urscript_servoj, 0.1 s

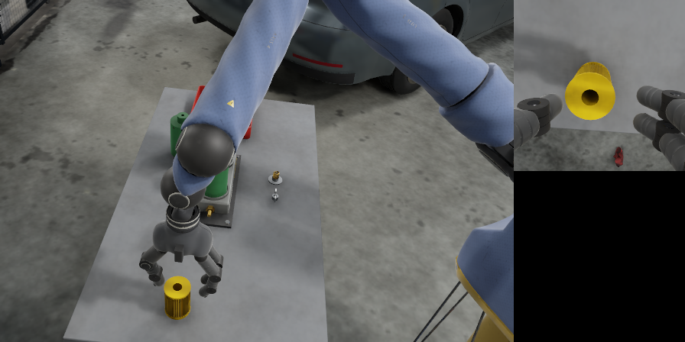R joints -50 142 36 107 -56 21 -3, 755 -330 108, 1 0 -100, -90 44 -1, 72, tips 0 -48 177, 15 46 178, -15 47 178. Torso joints 596. Base. Camera 926 240 928, -36 -67 -65, -91 39 10
servoj([-0.8742, 2.4865, 0.6281, 1.8718, -0.9694, 0.3678, -0.0468])
rq_move(135)
set_thumb([0.000, -0.048, 0.177])
set_index([0.015, 0.046, 0.178])
set_middle([-0.015, 0.047, 0.178])
set_torso([0.596])
set_base([0.000, 0.000, 0.0000])

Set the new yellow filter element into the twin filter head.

servoj([-0.8845, 2.4855, 0.6242, 1.8649, -0.9618, 0.3620, -0.0518])
set_base([0.000, 0.000, -0.0002])
